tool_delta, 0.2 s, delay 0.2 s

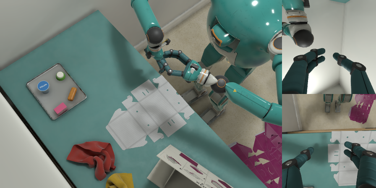R 128 1489 846, 8 100 1, 65 -5 -76, 79, tips 0 -49 146, 12 48 147, -12 48 147. L 146 1226 717, -90 -5 44, -44 -9 -90, 20, tips 0 19 145, 12 -18 146, -12 -18 146. Base. Camera 1624, 4 91 42, 100 -4 0

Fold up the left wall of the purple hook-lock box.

R483513519500499502501t500500500i500500500m500500500 L586574489467528468501t500500500i500499500m500499500 B500500500
